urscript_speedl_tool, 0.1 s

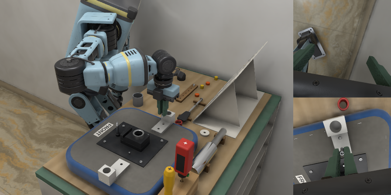R 60 663 937, 1 100 0, 82 -1 -57, 9. L -214 1308 1721, -3 100 9, 56 -6 83, 110. Base. Camera 1648, 0 54 84, 100 0 0

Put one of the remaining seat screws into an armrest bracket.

speedl(in_tool([-0.031, 0.002, 0.093, 0.00, 0.00, 0.00]), a=5) # right
rq_move(255) # right
speedl(in_tool([0.000, 0.000, 0.000, 0.00, 0.00, 0.00]), a=5) # left
rq_move(0) # left
set_base([0.000, 0.000, 0.00])
